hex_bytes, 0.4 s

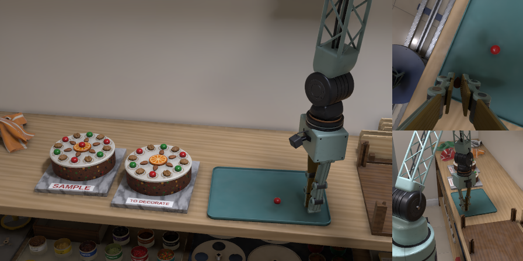R 310 837 1124, -1 100 0, -17 0 98, 14. Camera 883, 0 48 88, 100 0 0

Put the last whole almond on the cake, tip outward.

B64A196808037F79BDEF3
